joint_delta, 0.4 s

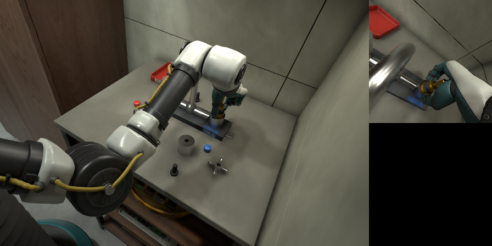R joints 36 32 79 29 -77 -1, 584 -463 78, 0 0 -100, 99 -10 0, 36, tips 16 22 124, 24 72 125, 6 72 125, -10 41 57, -22 41 51. Torso joints 353. Base. Camera 73 -540 500, 68 23 -70, 43 -90 11

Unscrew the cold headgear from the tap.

R539380444123426920501t499500500i499500500m500500500r500499507l501499505 B500500500
